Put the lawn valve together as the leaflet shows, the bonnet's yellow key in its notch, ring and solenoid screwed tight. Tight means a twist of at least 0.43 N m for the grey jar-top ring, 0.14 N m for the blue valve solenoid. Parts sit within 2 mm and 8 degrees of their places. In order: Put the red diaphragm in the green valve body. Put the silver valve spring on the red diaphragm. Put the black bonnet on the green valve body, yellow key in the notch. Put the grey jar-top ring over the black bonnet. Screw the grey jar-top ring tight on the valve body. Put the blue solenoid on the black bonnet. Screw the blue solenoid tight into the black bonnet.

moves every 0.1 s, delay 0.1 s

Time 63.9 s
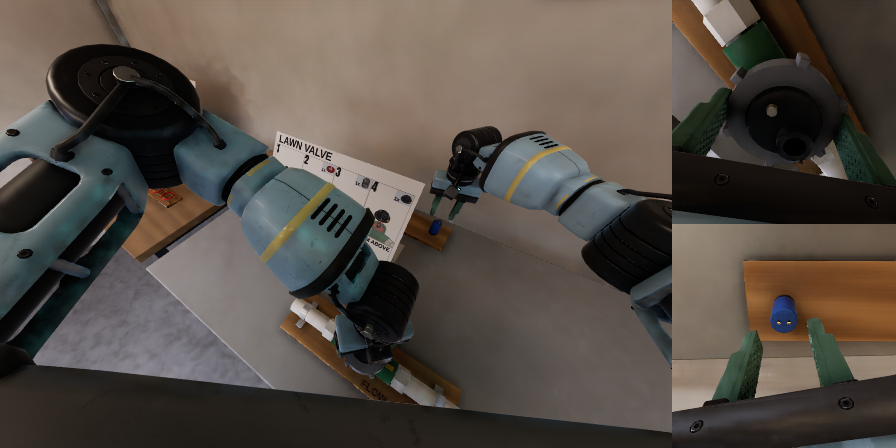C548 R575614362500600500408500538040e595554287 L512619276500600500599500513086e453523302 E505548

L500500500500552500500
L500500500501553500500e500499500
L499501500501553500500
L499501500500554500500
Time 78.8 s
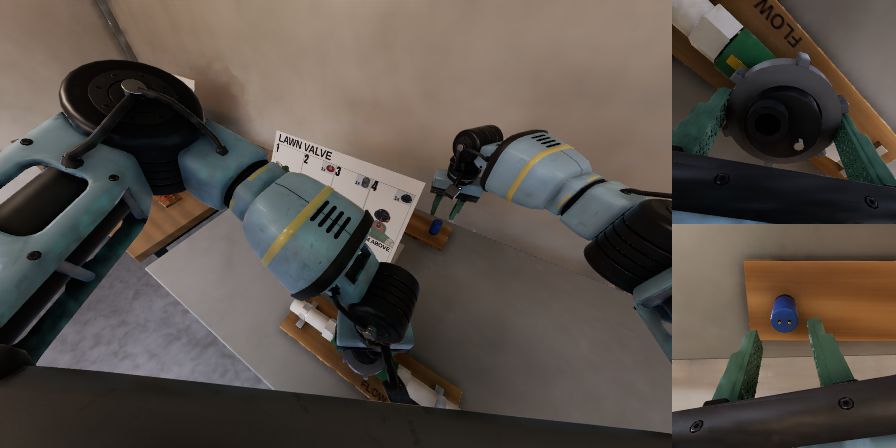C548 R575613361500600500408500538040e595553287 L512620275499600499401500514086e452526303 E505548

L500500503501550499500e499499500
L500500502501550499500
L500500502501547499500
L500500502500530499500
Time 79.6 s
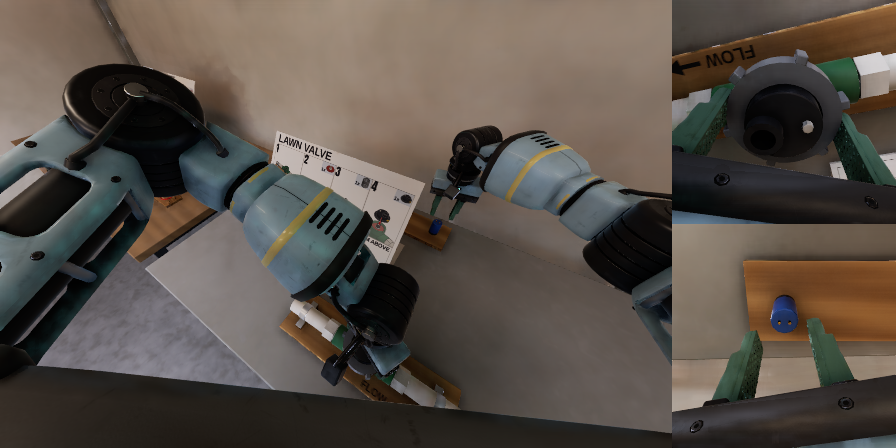C548 R575614361500600500408500538040e595553287 L512620275500600500450500586086e452526303 E505548

R500520502500497500500
R500525501
R500524500
R500521500
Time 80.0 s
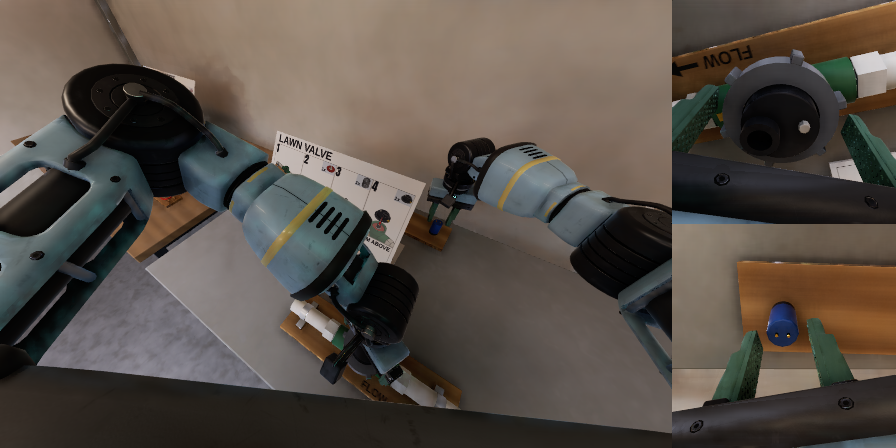C549 R575622362500600500407500536040e593557287 L512620276500600500451500587107e452526303 E505548

R500517500
R500510500
hold
hold
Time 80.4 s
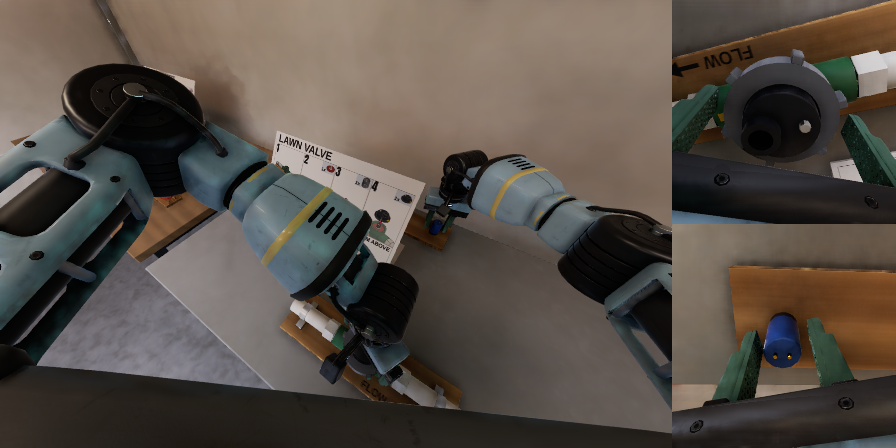C548 R575628362500600500407500536040e591560287 L512620276500600500451500587107e452526303 E505548

hold
hold
R500500500500500500460
hold
hold
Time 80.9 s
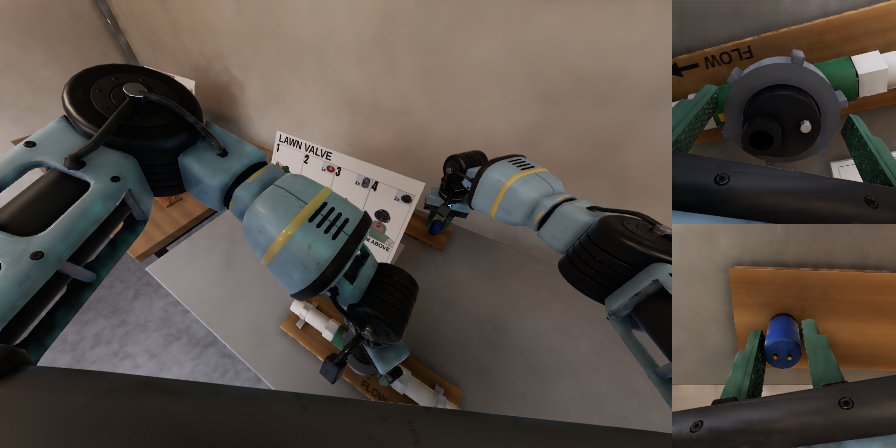C548 R575628362500600500407500536027e591560287 L512620276500600500451500587107e452526303 E505548

hold
L500497500
L500484500e497488498
R500497500 L498469501e490476497
R500485500 L490462506500499500500
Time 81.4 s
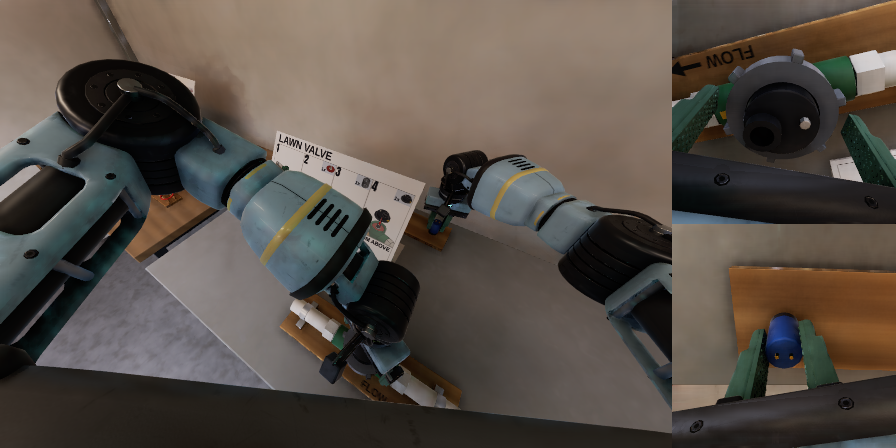C548 R575628362500600500407500536027e591560287 L512617276500600500451500587107e451524303 E505548

R500470500 L480463512500498500500
R500456501 L467477521500496500500
R500451497 L456493527500495500500e450493498
R503453486 L452500530500494500500
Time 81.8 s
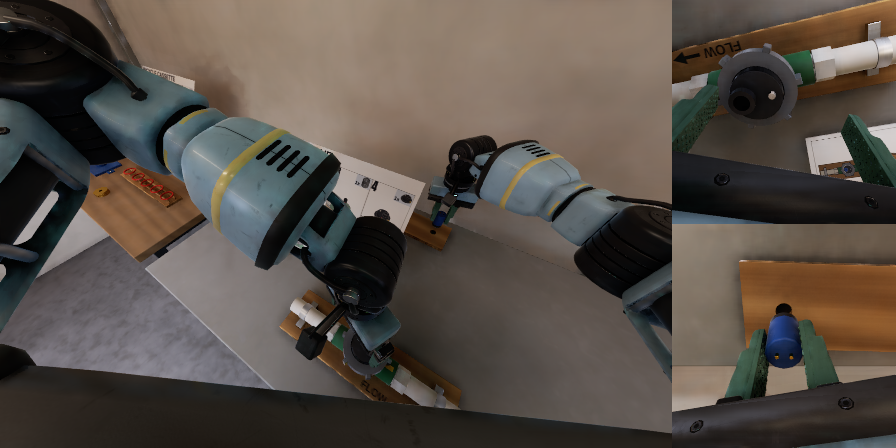C548 R575616362500600500407500536027e594555287 L504603281500600500448500585107e437515302 E505548

R505462473499499500500 L453500530500494500500
R507478459 L453500530500494501500
R506493451499499500500 L452500529500495501500e451501486
R502500447499498501500 L452499530500495501500e453500483
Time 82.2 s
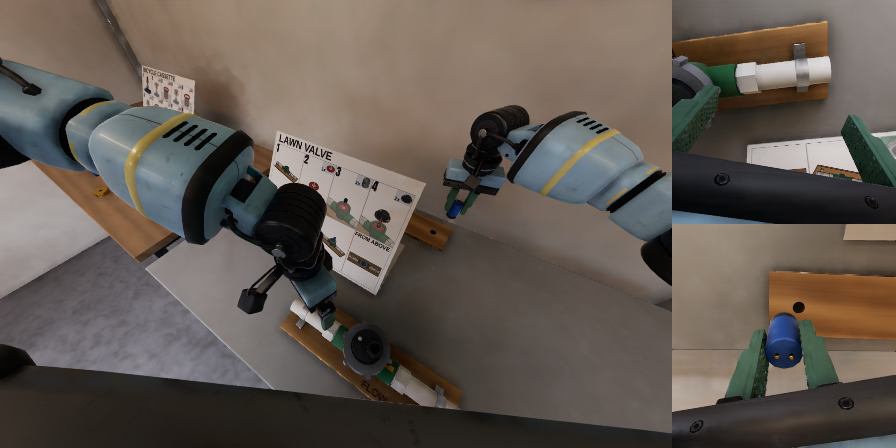C548 R577600351501600500406500535027e608548280 L483603294501600500441501581107e413515299 E505548

R495502447e532499470 L452499530500494501500e456503481
R486502449499499501500 L452500529500494501500e460506481
R478501451499499500500 L454500528500494500500e463507480
R473500453499498500500 L462500524500495500500e473507484
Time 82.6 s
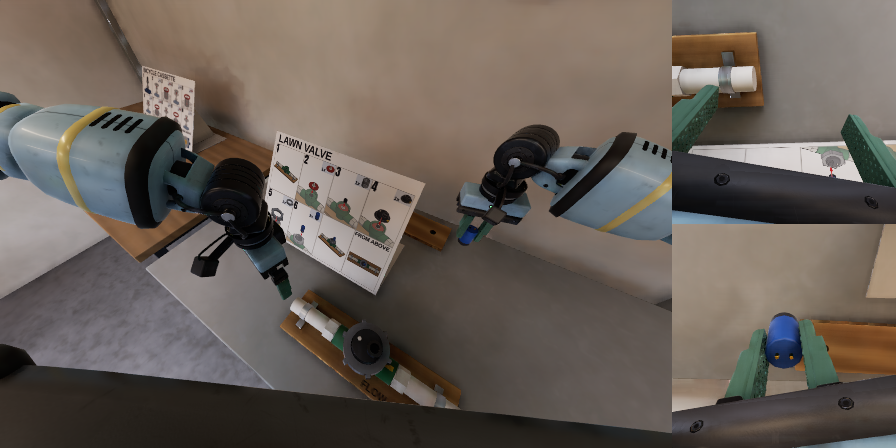C548 R575600329500600501406500533027e622548268 L463603307501600500434501575107e394517291 E505548

R470499455 L472500517500497501500e481509489
R468499456499499501500 L486500509
R466500458499499501500 L496500503
R464499460 L500499501501499500500
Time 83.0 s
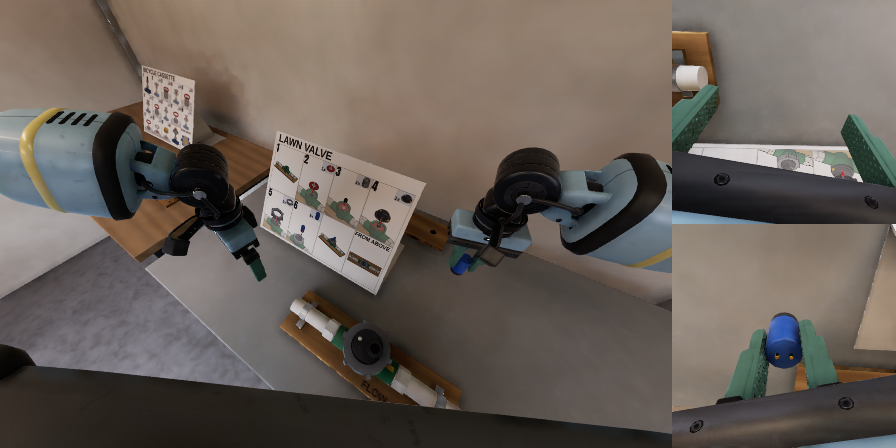C548 R562600309501600500405500531027e625548264 L450603314500600499431501572107e385520286 E505548

R462499462499498500500 L500500500
R459499464e481500521 L500500499500500500500
R458499467
R457499470500499501500 L500500500
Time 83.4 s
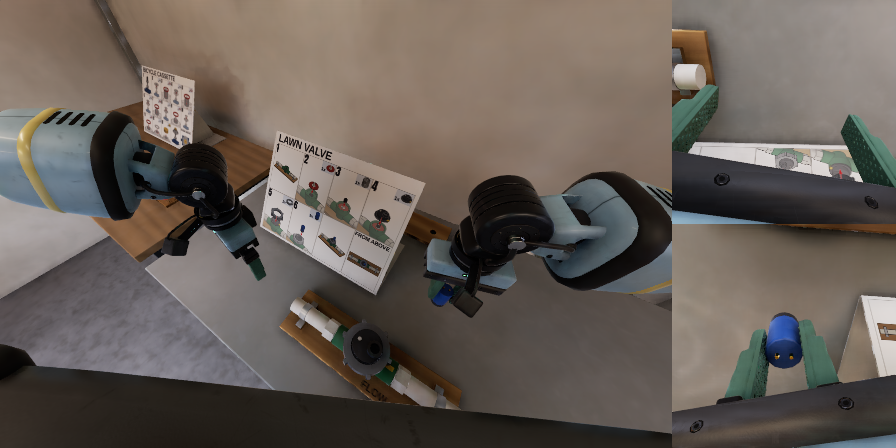C548 R546599293501600500404501529027e620549270 L450603314500600500430500572107e384520285 E505548

R455499472500498501500
R455498473
R456498475499499500500
R464499480499498500500
